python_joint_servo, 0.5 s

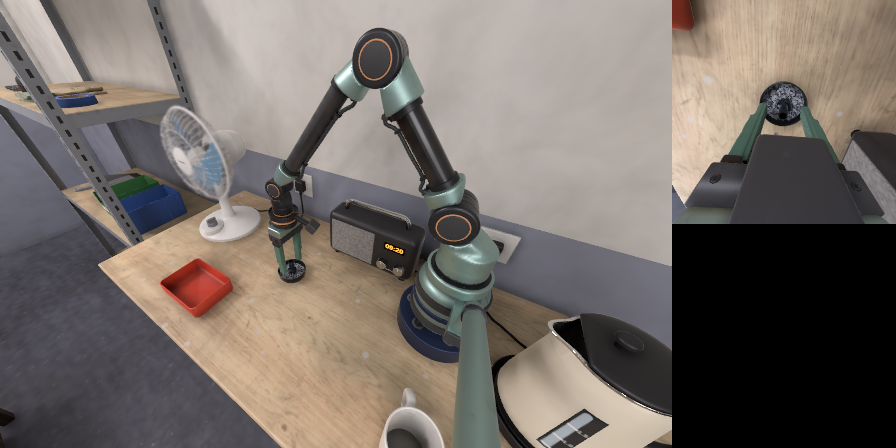R joints -9 30 114 36 10, 383 63 46, 1 0 -100, -1 -100 0, 50. Camera 27 387 521, 44 -67 -60, -84 -54 0
arm.servo_j([-0.163, 0.516, 1.989, 0.630, 0.174])
arm.gripper.move(0.050)

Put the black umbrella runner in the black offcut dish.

arm.servo_j([-0.163, 0.289, 1.958, 0.888, 0.174])
